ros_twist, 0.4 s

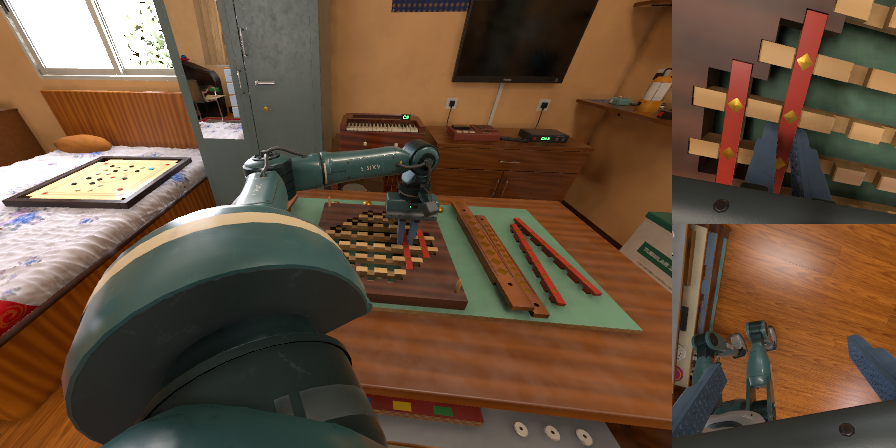R 350 -329 1141, 0 0 -100, 0 -100 0, 110. L 421 458 837, -4 -7 -100, -86 50 0, 13. Base. Head 66 35. Camera 66 80 1230, 34 75 -57, 91 -41 0

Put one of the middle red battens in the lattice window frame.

right_twist: {linear: {x: 0.000, y: 0.000, z: 0.000}, angular: {x: 0.00, y: 0.00, z: 0.00}}
right_gripper: {position: 0.110}
left_twist: {linear: {x: 0.000, y: 0.001, z: -0.001}, angular: {x: 0.00, y: 0.00, z: 0.00}}
left_gripper: {position: 0.027}
cmd_vel: {linear: {x: 0.000, y: 0.000}, angular: {z: 0.000}}
head: {pan: 0.00, tilt: 0.00}
